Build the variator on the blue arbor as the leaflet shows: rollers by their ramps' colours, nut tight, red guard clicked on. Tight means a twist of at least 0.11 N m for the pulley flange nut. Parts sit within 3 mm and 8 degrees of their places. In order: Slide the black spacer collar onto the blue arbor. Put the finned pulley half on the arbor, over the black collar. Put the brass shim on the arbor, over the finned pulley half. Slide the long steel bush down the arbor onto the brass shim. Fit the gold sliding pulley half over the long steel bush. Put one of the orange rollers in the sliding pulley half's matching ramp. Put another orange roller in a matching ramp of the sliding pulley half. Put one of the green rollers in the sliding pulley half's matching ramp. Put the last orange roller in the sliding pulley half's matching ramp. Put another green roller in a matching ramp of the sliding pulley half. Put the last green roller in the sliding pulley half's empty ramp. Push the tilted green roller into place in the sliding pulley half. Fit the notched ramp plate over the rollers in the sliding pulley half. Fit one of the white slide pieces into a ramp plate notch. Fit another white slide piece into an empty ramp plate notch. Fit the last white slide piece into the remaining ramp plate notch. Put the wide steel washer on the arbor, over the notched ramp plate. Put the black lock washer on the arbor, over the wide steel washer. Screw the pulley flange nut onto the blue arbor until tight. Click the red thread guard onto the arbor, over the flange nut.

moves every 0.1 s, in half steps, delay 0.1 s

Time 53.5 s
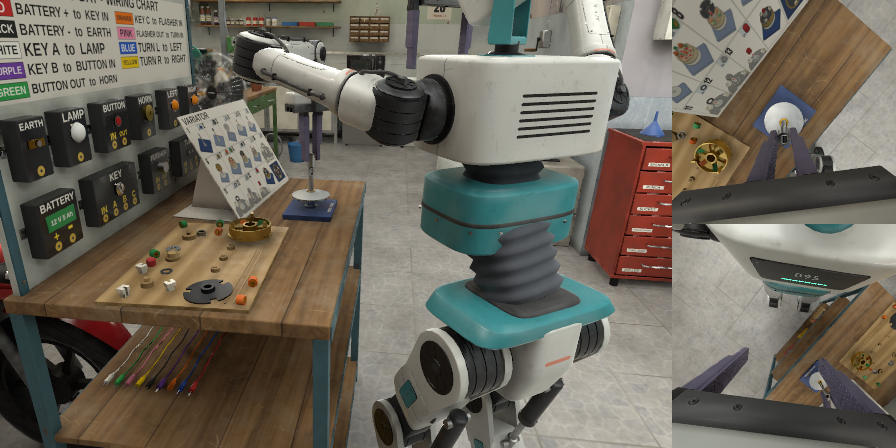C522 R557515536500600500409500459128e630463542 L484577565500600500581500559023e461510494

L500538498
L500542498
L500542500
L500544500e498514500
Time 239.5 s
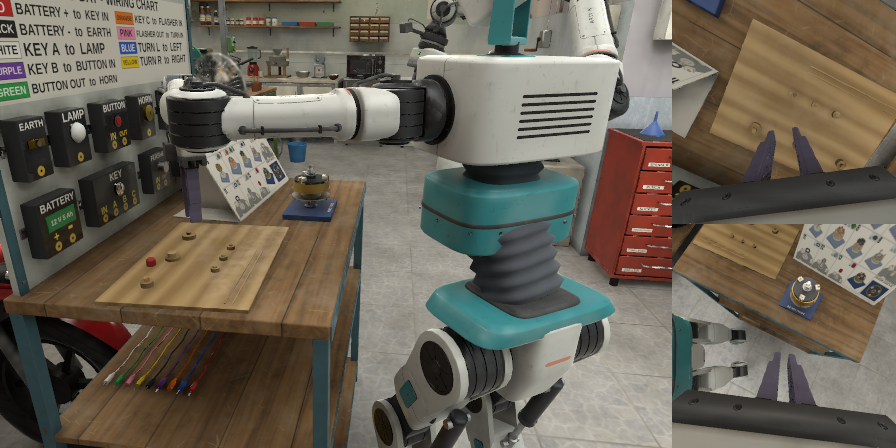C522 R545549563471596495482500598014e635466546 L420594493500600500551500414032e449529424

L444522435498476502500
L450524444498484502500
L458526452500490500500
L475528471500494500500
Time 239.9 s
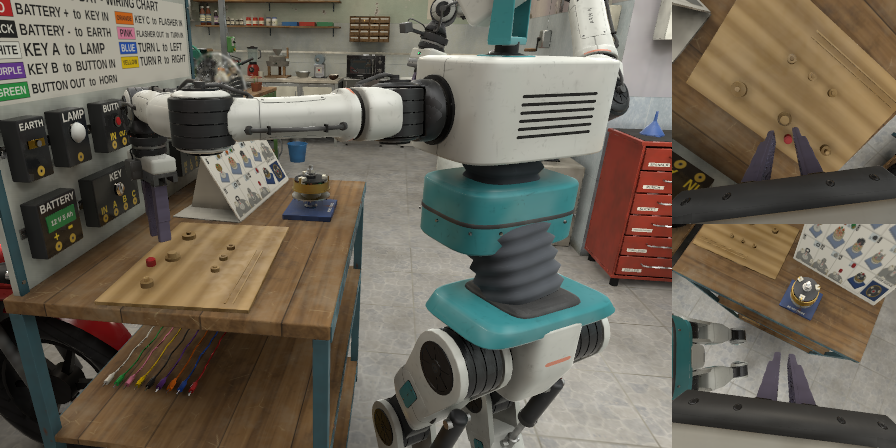C522 R545549563471596495482500598014e635466546 L408599479500600500566500425032e452528418

L489526488
L497516497
hold
L500500500
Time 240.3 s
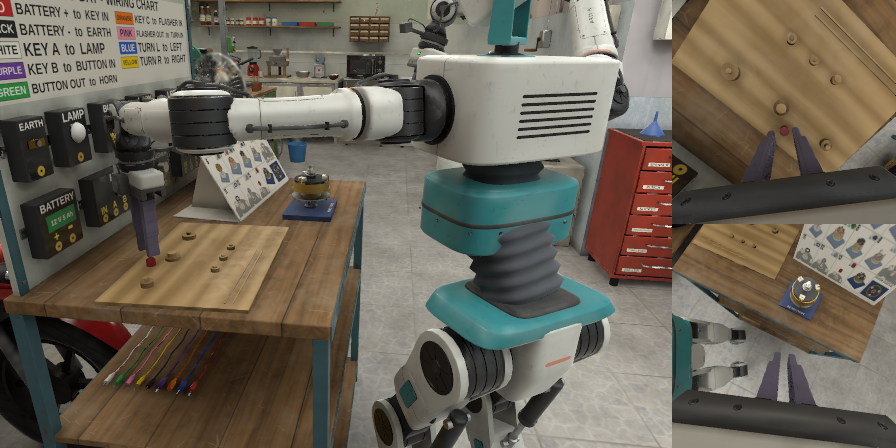C522 R545549563471596495482500598014e635466546 L404604475501600500568500427032e452528418

hold
L500502500
L502506500
L502512500
L502518502
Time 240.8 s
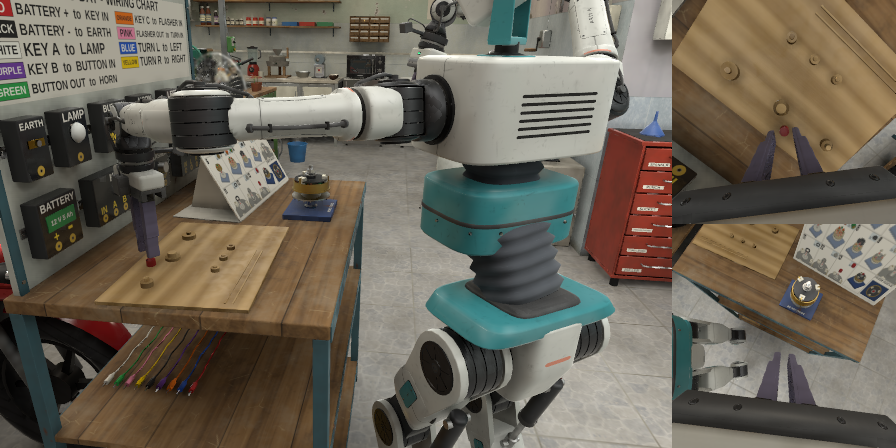C522 R545549563471596495482500598014e635466546 L404605475500600500568500427032e452528418

L500524502
L500522500
L500516500
L500508500
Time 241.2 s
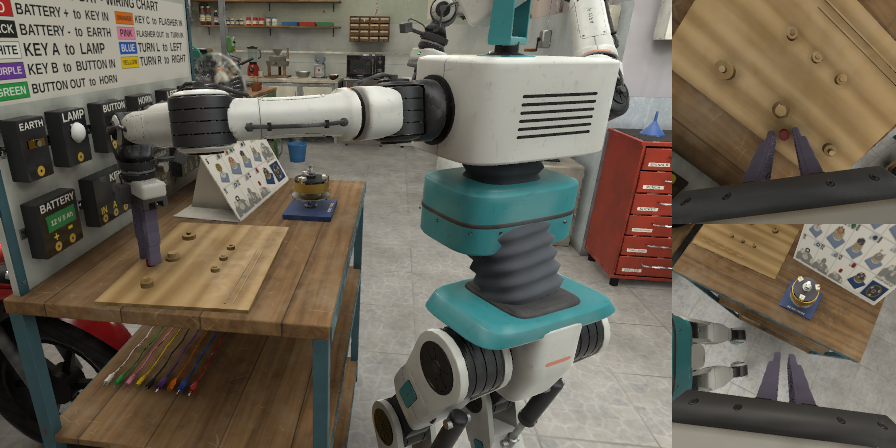C522 R545549563471596495482500598014e635466546 L404609475500600500568500427032e452528418

hold
hold
L500500500500500502477
hold
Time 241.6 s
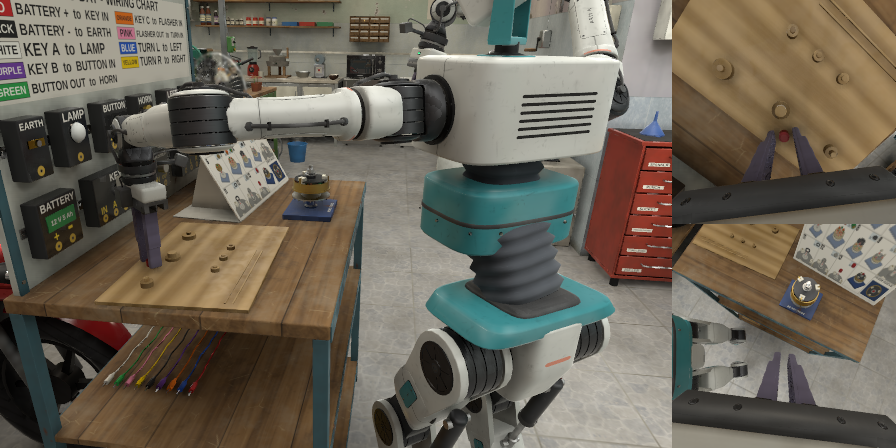C522 R545549563471596495482500598014e635466546 L404610475500600500568500427032e452529418

hold
hold
hold
hold
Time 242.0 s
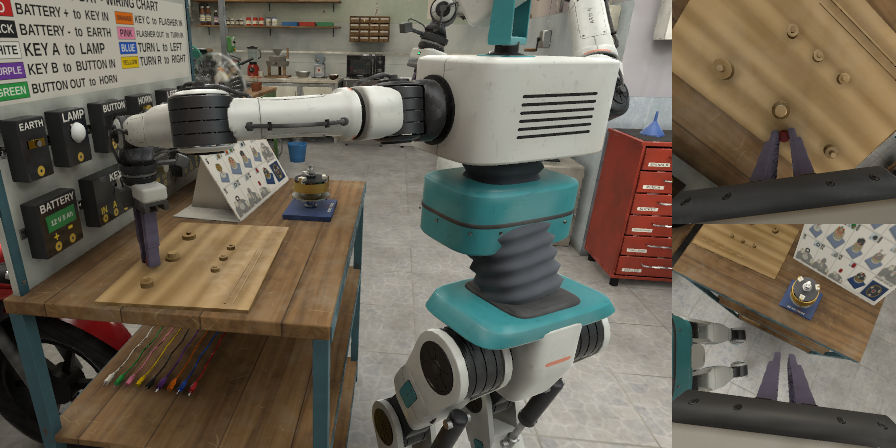C522 R545549563471596495482500598014e635466546 L404610475500600500568500427018e452528418

L500498500
L500488500
L503476503
L517462521
L534454539
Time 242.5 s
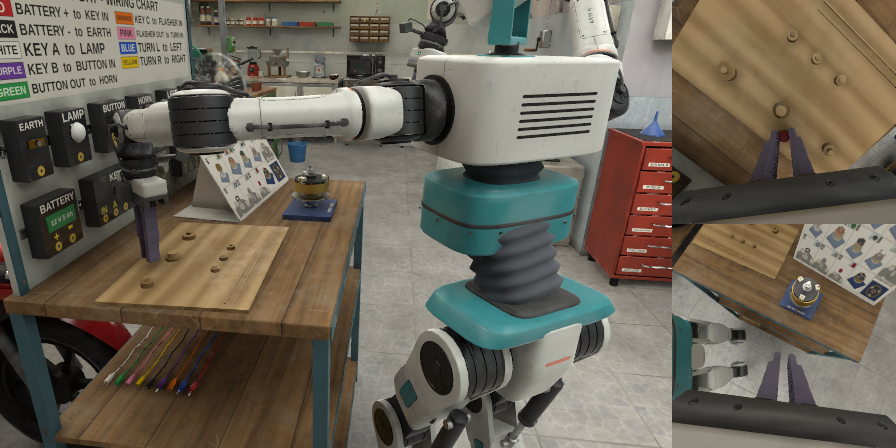C522 R545549563471596495482500598014e635466546 L405606476499600500568501427018e452528418

L550458558
L561466570500500498500
L566472575
L566474575
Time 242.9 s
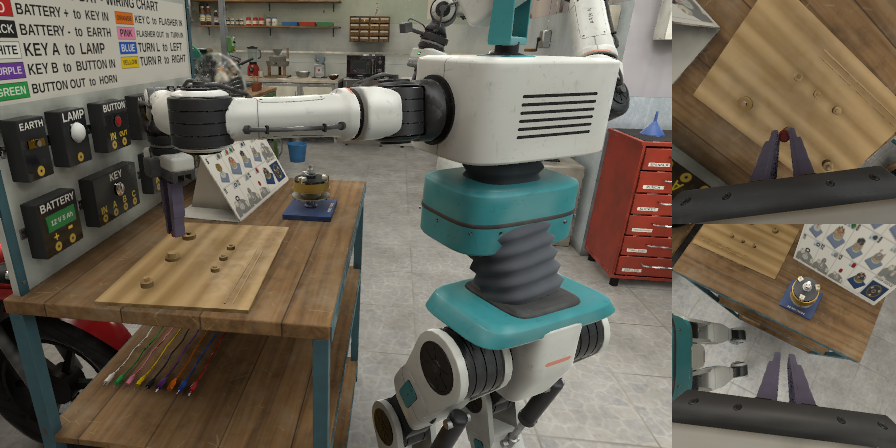C522 R545549563471596495482500598014e635466546 L417598489499600500568501427018e451528421

L565476577
Re500500502 L565476577e483496553
L567474577
L566472575
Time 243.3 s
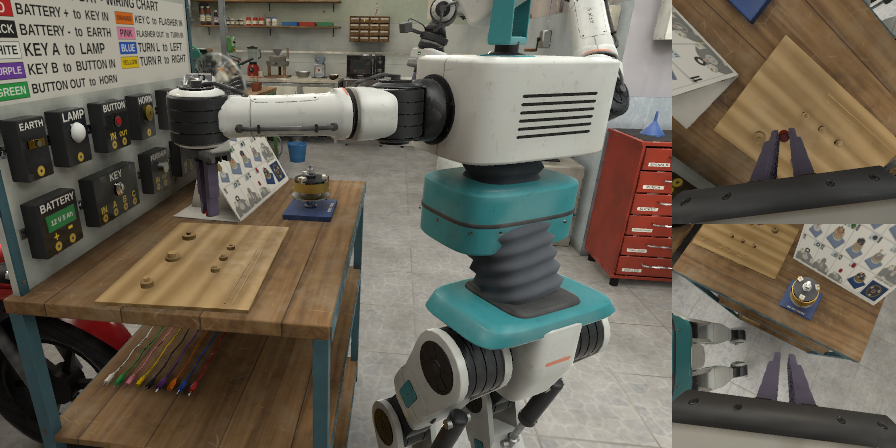C522 R545549563471596495482500598014e635466546 L431592506499600500568500427018e447529431

L566476575
L564476576
L565474577
L567474577
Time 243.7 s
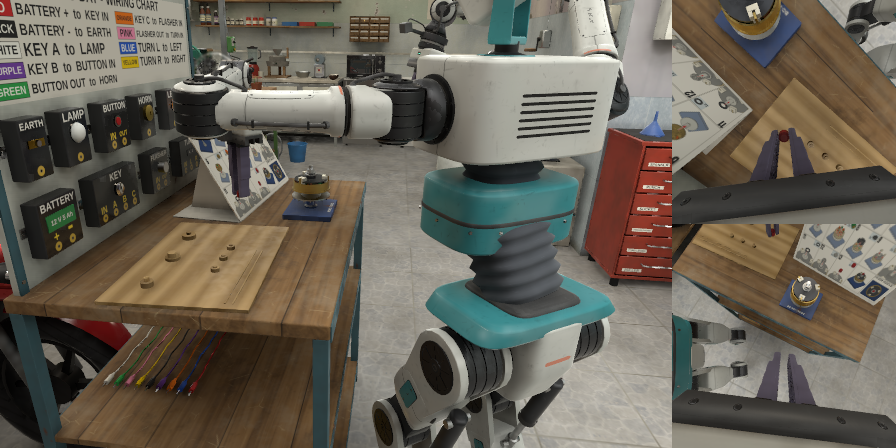C522 R545549563471596495482500598014e635466546 L446586522500600500568500427018e445528445

L567474577
L564474576e510482582
Re500500498 L564476576
L564474576e522484587
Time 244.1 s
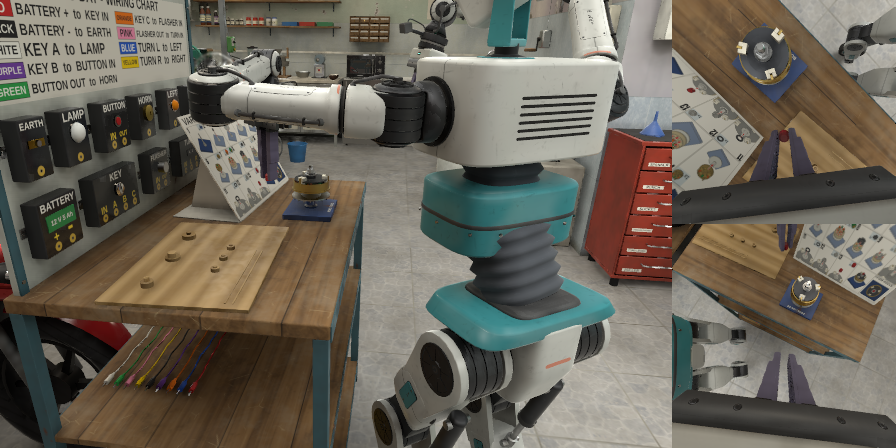C522 R545549563471596495482500598014e635467546 L460581539500600500568500427018e446525464

Re498494502 L564474576
L562478572
L554480564
L545488551
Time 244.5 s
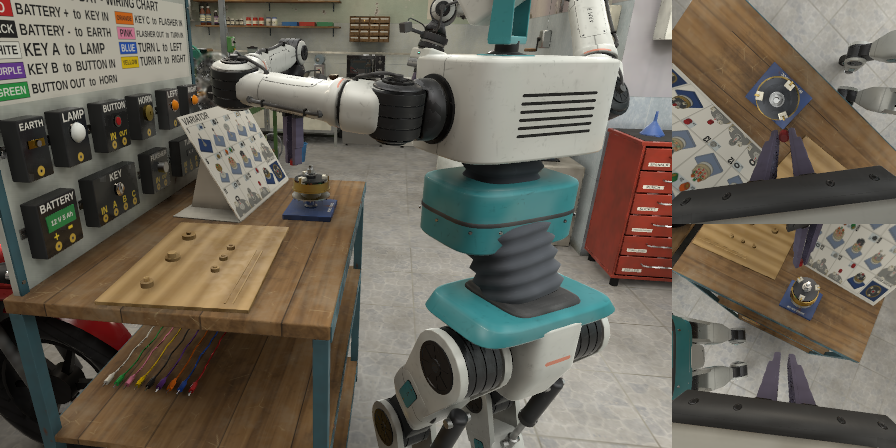C522 R545549563471596495482500598014e635466546 L474575555500600499568500427018e452521483

L539492546
L536498541
L522512526
L509520510
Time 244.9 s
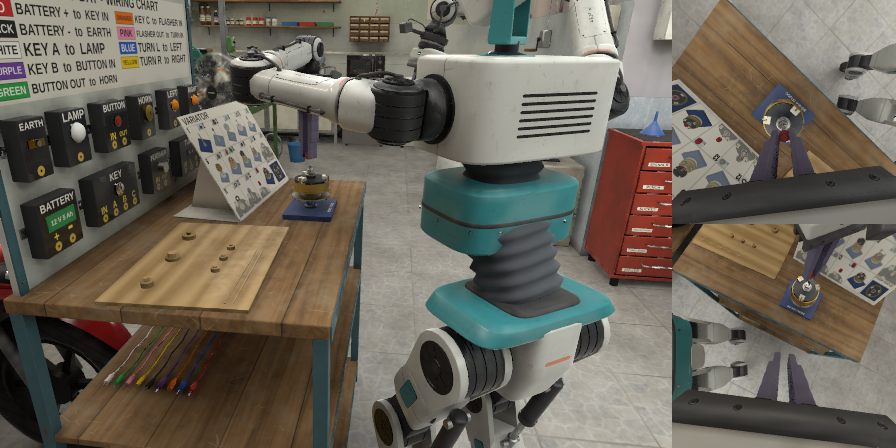C522 R545549563471596495482500598014e635466546 L483574564500600500568500427018e458520494

L502516502
hold
L500500500
hold
hold
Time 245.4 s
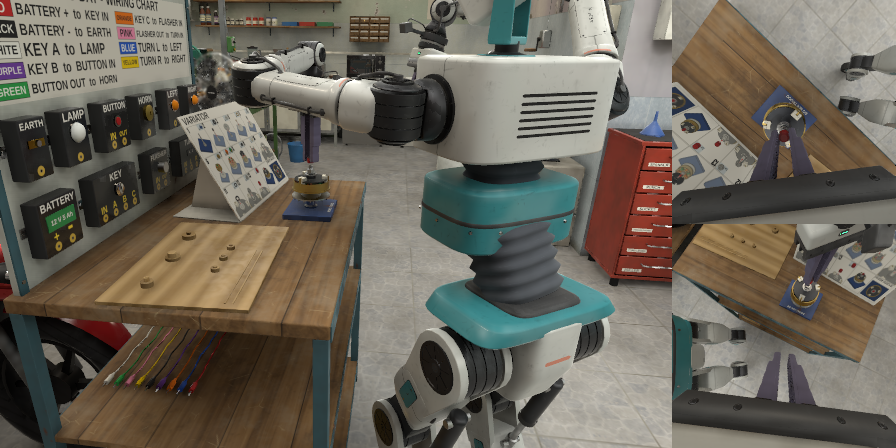C522 R545549563471596495482500598014e635466546 L483577565500600500568500427018e459521495

L500504500
L500506500
L500510500
L500510500
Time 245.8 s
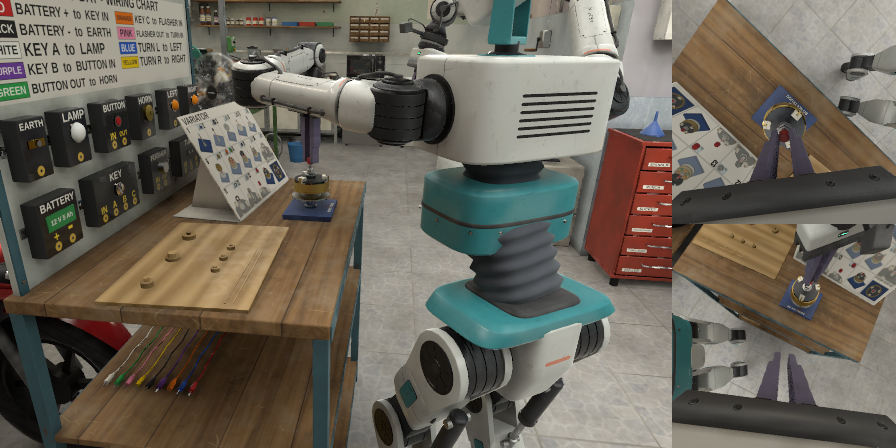C522 R545549563471596495482500598014e635466546 L483578565500600500568500427018e459522495

L500510500
L500510500
L500510500
L500508500
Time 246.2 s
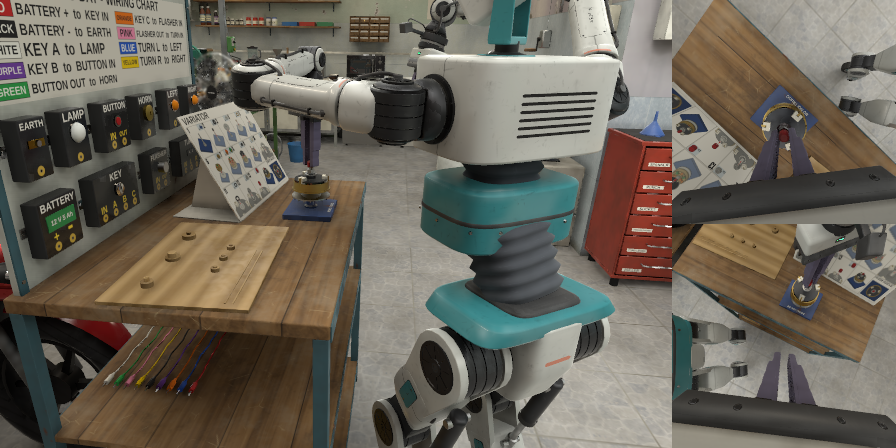C522 R545549563471596495482500598014e635466546 L483580565500600500568500427018e459523495

L500508500
L500510500
L500512500
L500516500
L500518500
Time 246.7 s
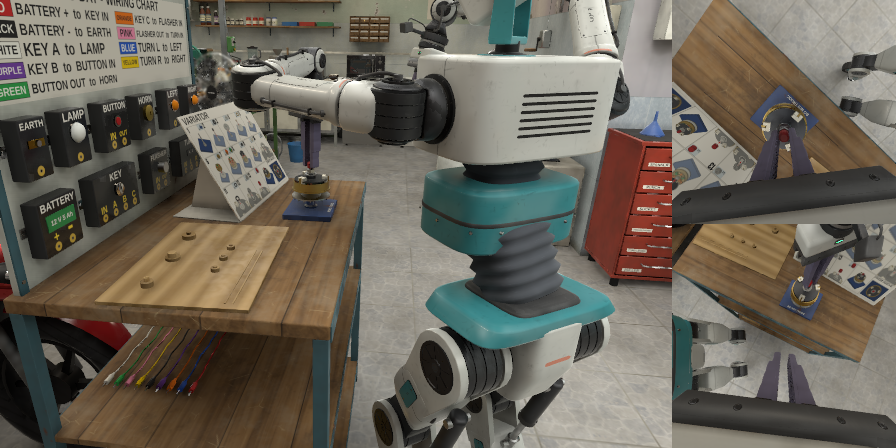C522 R545549563471596495482500598014e635466546 L483581565500600501568501427018e459523495

L498520500
L498502500
hold
hold
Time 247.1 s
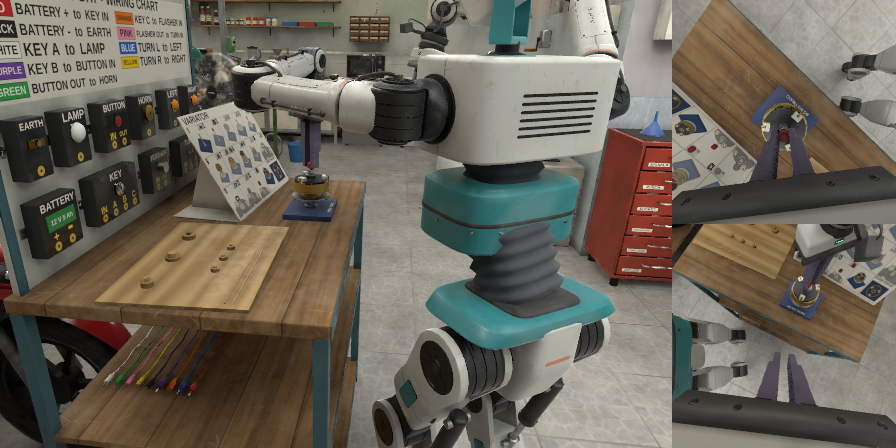C522 R545549563471596495482500598014e635466546 L484581565500600500568500427018e459523495

hold
hold
hold
L500500500
L500498500
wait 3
L500496500500500500510
L500496500500500500508
hold
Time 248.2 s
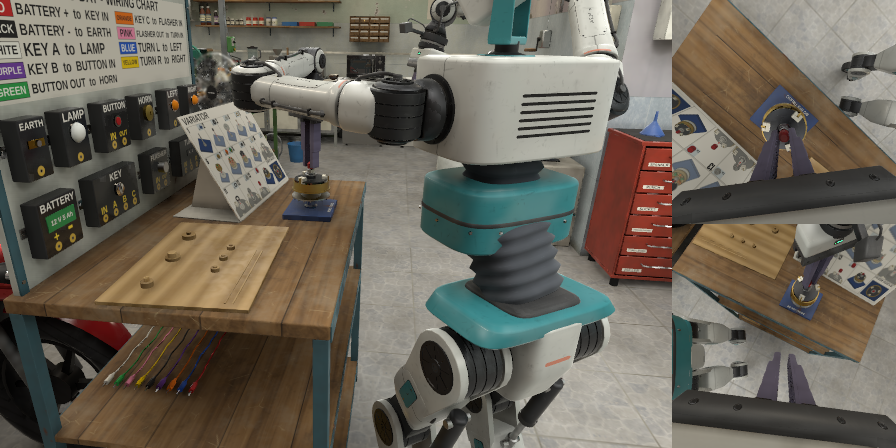C522 R545549563471596495482500598014e635466546 L484581565500600500568500427018e459523495

hold
L500500500
hold
L500496500
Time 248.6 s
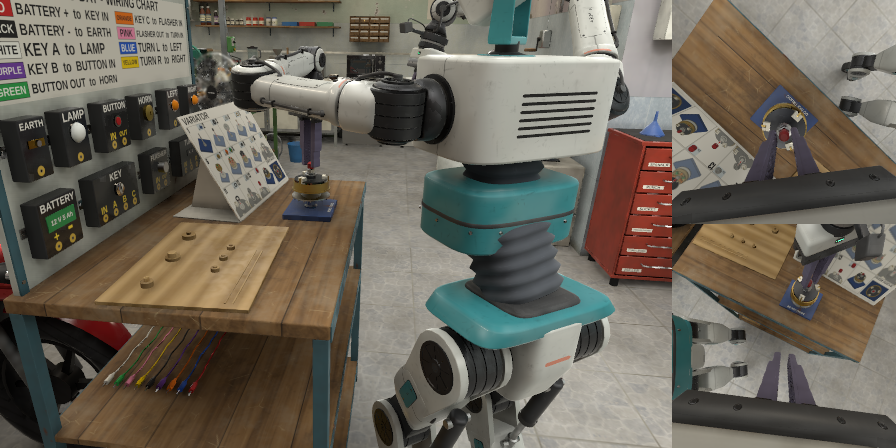C522 R545549563471596495482500598014e635466546 L483580565500600500568500427026e459523495

L500486500
L500472500500500500540
L500456500500500500540
L503444497500500500540
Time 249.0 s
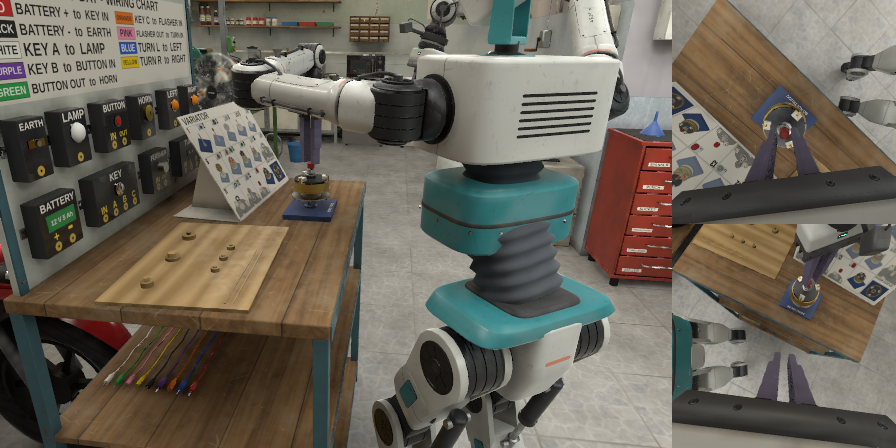C522 R545549563471596495482500598014e635466546 L483577565500600500568500427026e459522495

L510440491500500500540
L518438481500500500540e503466497
L530438469500500500521e501450485
L535440463e502442483
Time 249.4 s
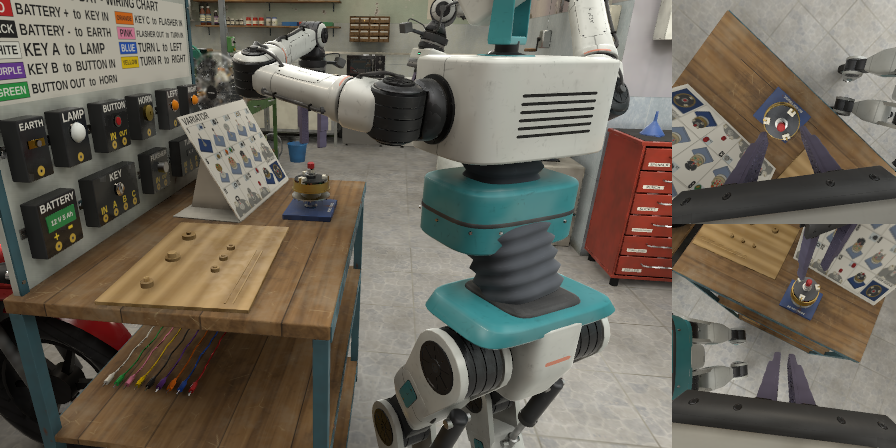C522 R545549563471596495482500598014e635466546 L486564563500600500568500427067e460516495

L535444465e504448483
L528456471e503464487
L518472479e504474491
L510486490e503482495
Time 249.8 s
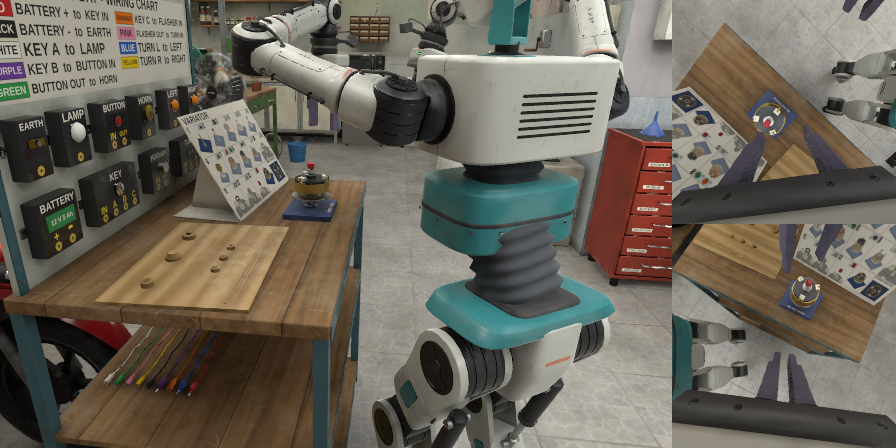C522 R545549563471596495482500598014e635466546 L493552556500600501568501427070e460505491

hold
L500500500
hold
hold
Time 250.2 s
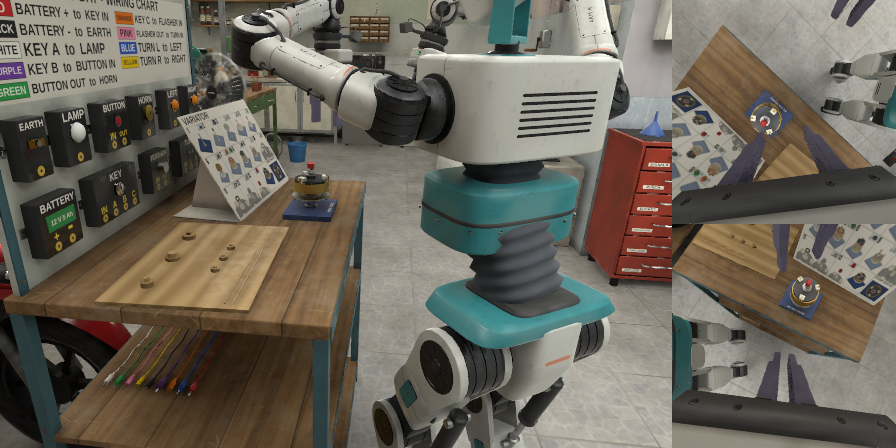C522 R545549563471596495482500598014e635466546 L494550554500600500568500427070e460503490

hold
hold
hold
hold
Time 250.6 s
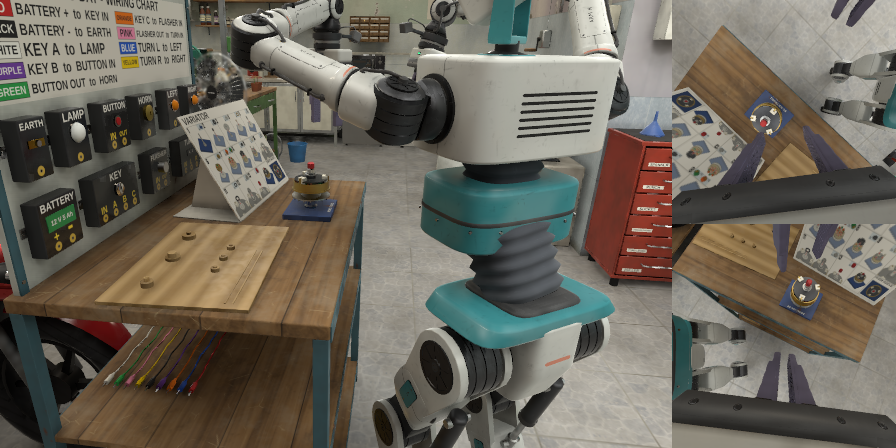C522 R545549563471596495482500598014e635466546 L494550554500600500568500427070e460503490

hold
hold
hold
hold
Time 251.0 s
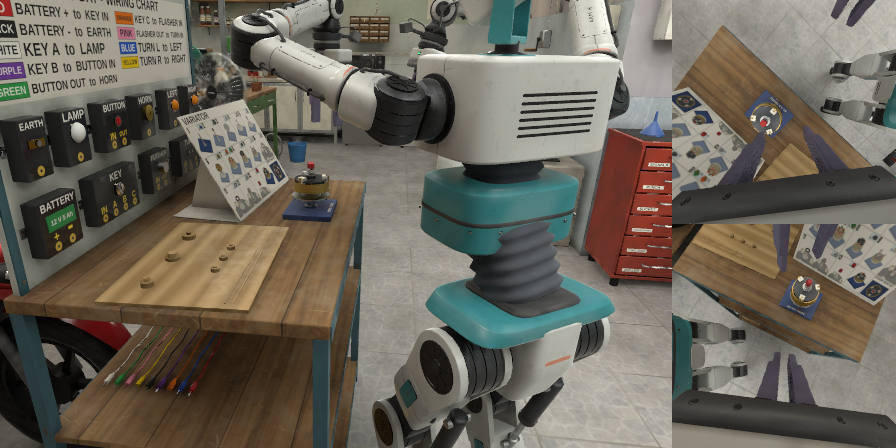C522 R545549563471596495482500598014e635466546 L494550554500600500568500427070e460503490

done
